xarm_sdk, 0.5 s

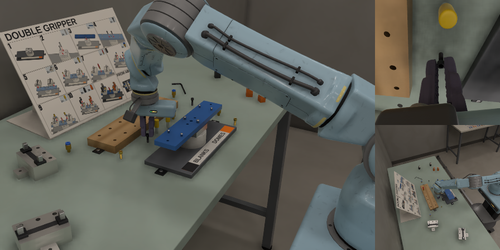R 641 -160 33, 1 0 -100, -92 -39 0, 8. Base. Camera 94 651 549, 41 -79 -45, -88 -47 2
arm.set_servo_cartesian([640.8, -160.4, 33.4, -179.8, -0.2, -67.1])
arm.set_gripper_position(99)
base.move(0.0, 0.0, 0.0)

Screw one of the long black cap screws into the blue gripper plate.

arm.set_servo_cartesian([629.5, -167.4, 81.3, -179.8, 0.3, -64.7])
arm.set_gripper_position(0)
